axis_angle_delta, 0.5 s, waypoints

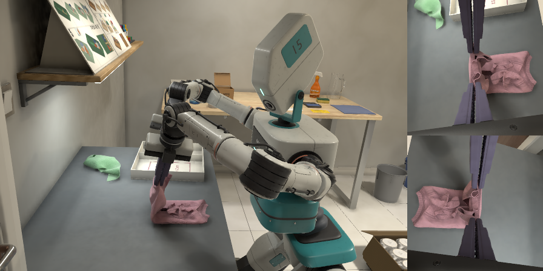R 473 10 147, 22 34 -91, 97 -9 21, 3. L 475 108 148, 19 -36 -91, -98 -9 -18, 4. Base. Camera 451 1064 632, -10 -94 -33, -99 9 5

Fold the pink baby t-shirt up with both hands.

right position: -4.5 -0.3 -0.8; rotation: -0.30 -0.33 0.90 7.8; gripper: 0.4
left position: -4.5 0.4 -0.9; rotation: 0.26 -0.34 -0.90 7.6
